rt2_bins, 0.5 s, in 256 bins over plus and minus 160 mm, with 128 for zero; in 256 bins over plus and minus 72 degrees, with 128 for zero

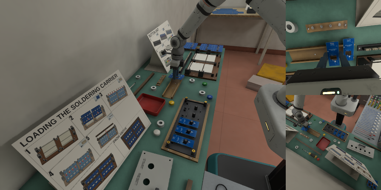R 570 -262 847, 1 0 -100, -12 -99 0, 38. Base. Camera 451 613 1370, 30 -73 -61, -94 -33 -6

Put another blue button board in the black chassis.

0 98 196 148 128 128 128 181 128 128 128
